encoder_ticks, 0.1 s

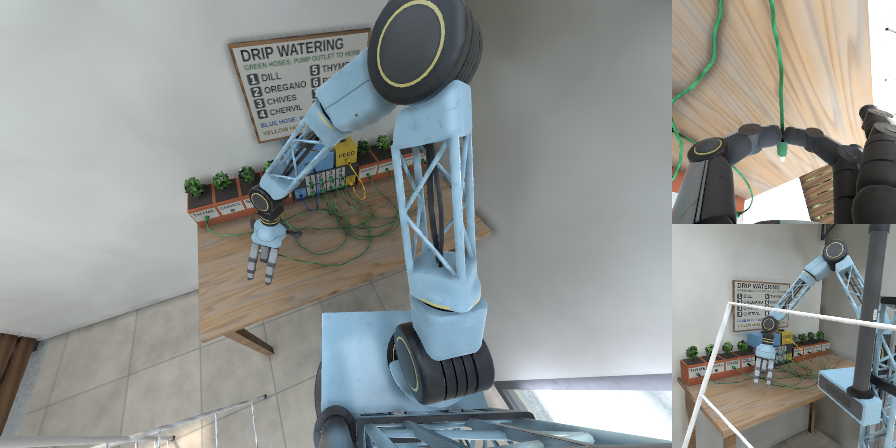R joints -9 34 42 122 -18 30 -107, 414 425 885, -13 19 -97, -97 20 16, 1, tips 0 -15 158, 30 104 172, 0 9 160, -30 104 172. Torso joints 463. Base. Head -2 54. Camera 13 202 1605, 59 -2 -81, -3 -100 0
1943,2433,2525,3439,1843,2384,833,1,0,-15,158,30,104,172,0,9,160,-30,104,172,463,0,0,2048,2030,2659

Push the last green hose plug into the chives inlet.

1880,2460,2473,3365,1897,2385,965,0,0,-12,156,30,111,167,0,4,158,-30,113,167,463,0,0,2048,2030,2659
